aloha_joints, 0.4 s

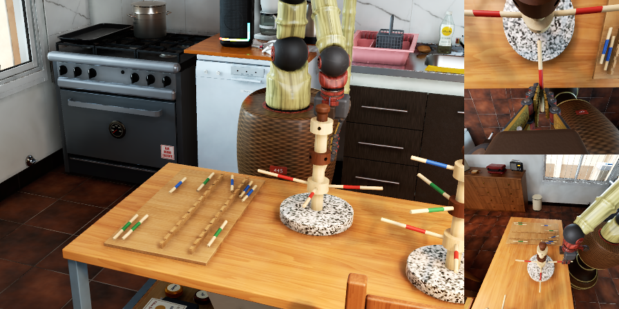R joints -22 3 37 98 4 49 24, 459 188 140, -13 1 -99, -10 -100 0, 8. Torso joints 177. Base. Camera 2093 287 795, -90 -21 -38, -23 97 0
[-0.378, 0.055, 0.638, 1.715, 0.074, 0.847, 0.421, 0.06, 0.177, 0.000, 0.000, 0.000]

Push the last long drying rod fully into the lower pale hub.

[-0.370, 0.077, 0.639, 1.696, 0.081, 0.843, 0.407, 0.04, 0.177, 0.000, 0.000, 0.000]
